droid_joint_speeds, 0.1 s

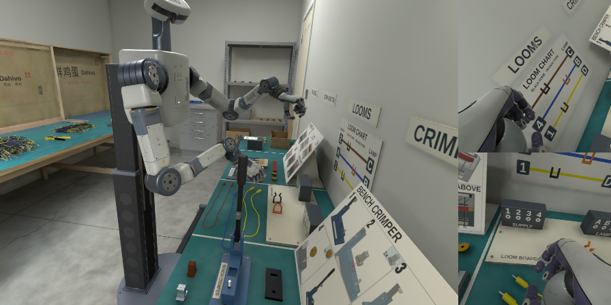R joints 10 6 -56 104 -20 -73 87, 441 87 873, 14 43 -89, 95 -31 0, 10, tips 18 29 106, 18 65 108, 6 43 74, -10 40 66, -22 39 60. L joints 44 42 -32 112 51 -62 8, 608 155 1156, 36 -16 -92, -74 55 -39, 10, tips 17 -29 106, 18 -65 108, 6 -43 74, -10 -40 66, -21 -40 59. Torso joints 813. Base. Camera 476 -953 1333, -15 94 -31, 99 17 4

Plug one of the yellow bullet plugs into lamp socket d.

[-0.03, 0.00, 0.00, -0.11, -0.04, 0.11, 0.05, 0.89, 0.000, 0.000, 0.000, 0.000, 0.000, 0.000, 0.000, 0.000, 0.000, 0.000, 0.000, 0.000, 0.000, 0.000, 0.000, 0.12, -0.01, -0.28, -0.06, -0.05, 0.01, -0.57, 0.89, 0.000, 0.000, 0.000, 0.000, 0.000, 0.000, 0.000, 0.000, 0.000, 0.000, 0.000, 0.000, 0.000, 0.000, 0.000, 0.000, 0.000, 0.000, 0.00]
